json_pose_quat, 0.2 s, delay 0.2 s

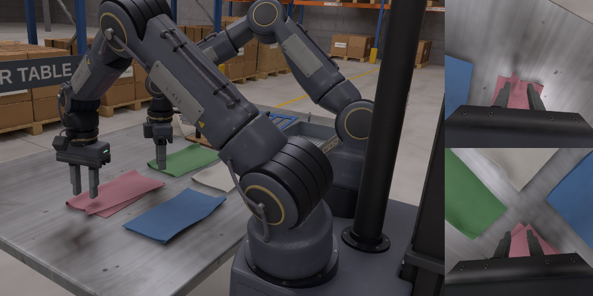R 552 -81 64, -1 -1 -100, -76 65 0, 32. L 570 163 61, 1 1 -100, 96 28 1, 33. Base. Camera -159 743 491, 50 -80 -33, -84 -54 5
{"right": {"position": [0.552, -0.081, 0.064], "rotation": [0.004, 0.416, -0.910, 0.002], "gripper": 0.032}, "left": {"position": [0.570, 0.163, 0.061], "rotation": [0.000, -0.599, -0.801, -0.005], "gripper": 0.033}, "base": [0.000, 0.000, 0.000]}

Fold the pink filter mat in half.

{"right": {"position": [0.554, -0.083, 0.063], "rotation": [0.002, 0.480, -0.877, 0.000]}, "left": {"position": [0.562, 0.157, 0.061], "rotation": [0.001, -0.499, -0.867, -0.004]}}
